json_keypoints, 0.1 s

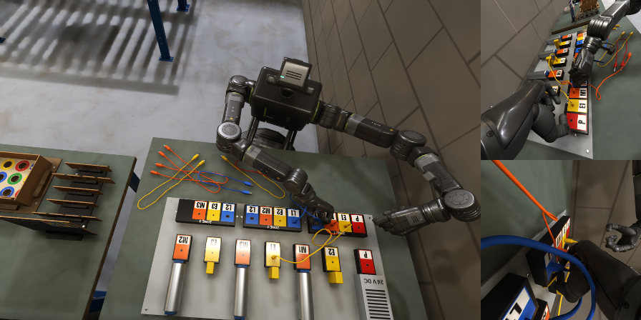R 604 285 874, 70 34 -63, -42 91 1, 2, tips 16 35 106, 18 57 109, 7 45 63, -11 43 55, -22 42 51. L 540 442 984, -19 -18 -97, -70 71 0, 12, tips 18 -28 106, 17 -66 108, 6 -43 74, -10 -40 66, -21 -39 59. Base. Camera 905 -11 1742, -47 -8 -88, -32 95 8
{"right": {"points": [520.2, 244.5, 949.4, 608.7, 275.0, 873.5, 599.6, 294.5, 873.8], "thumb": [15.8, 34.6, 106.2], "index": [18.2, 57.0, 109.4], "middle": [6.5, 45.2, 62.7], "ring": [-10.6, 42.8, 55.4], "little": [-22.1, 41.7, 50.6]}, "left": {"points": [562.3, 463.9, 1099.7, 528.7, 453.3, 983.9, 551.2, 430.5, 983.9], "thumb": [17.7, -27.6, 106.3], "index": [17.3, -65.9, 107.9], "middle": [6.4, -43.3, 74.4], "ring": [-9.9, -40.3, 65.9], "little": [-21.5, -38.8, 59.5]}, "base": [0.0, 0.0, 0.000]}

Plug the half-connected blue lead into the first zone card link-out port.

{"right": {"points": [520.8, 243.9, 951.9, 609.1, 275.4, 876.3, 600.7, 293.5, 876.7], "thumb": [18.9, 46.6, 99.7], "index": [21.2, 42.0, 100.4], "middle": [6.5, 44.7, 62.2], "ring": [-10.8, 43.1, 55.2], "little": [-21.7, 41.7, 50.7]}, "left": {"points": [562.4, 464.0, 1100.1, 529.0, 453.3, 984.3, 551.6, 430.5, 984.3], "thumb": [17.6, -27.6, 106.3], "index": [17.7, -66.1, 107.9], "middle": [6.4, -43.4, 74.6], "ring": [-10.1, -40.2, 65.4], "little": [-20.9, -39.0, 59.2]}, "base": [0.0, -0.1, 0.000]}
